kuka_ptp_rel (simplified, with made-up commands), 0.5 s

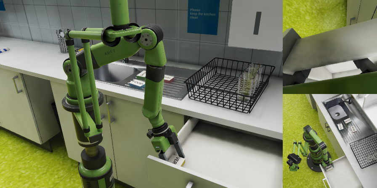R joints 50 63 124 17 -37 11, 244 -315 722, 21 -36 -91, 86 51 0, 92. Camera -183 -927 1408, 39 80 -45, 89 -46 -6

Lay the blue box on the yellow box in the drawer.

PTP_REL {A1 0.00, A2 -4.94, A3 2.39, A4 -0.19, A5 2.95, A6 -1.49}
GRIP(89.9)
